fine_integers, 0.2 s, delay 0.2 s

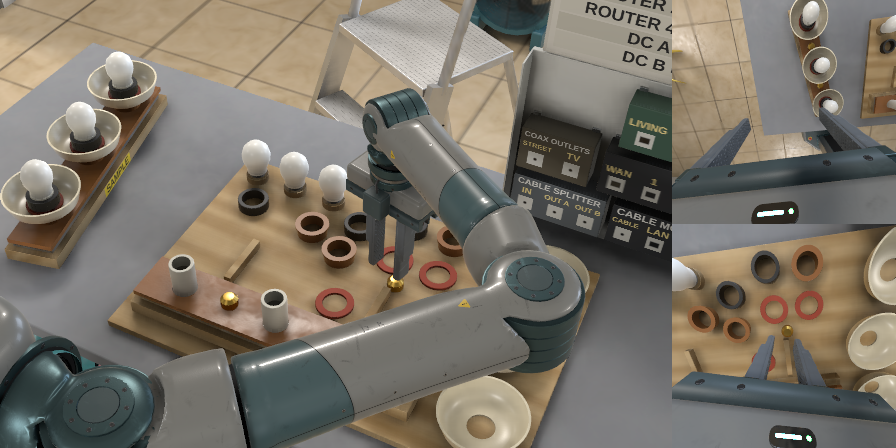R 611 -298 931, -1 0 -100, -29 -96 0, 35. L 564 410 1205, 0 0 -100, 0 -100 0, 128. Base. Camera -264 -633 1917, 65 31 -70, 43 -90 -1
61146,-29799,93123,-31063,4576,150,3548,56394,40967,120462,31410,12,-21,12800,0,0,0

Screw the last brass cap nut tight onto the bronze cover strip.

62105,-30872,92788,-31465,-958,65,3548,56396,40981,120508,31409,10,-20,12800,1,12,4
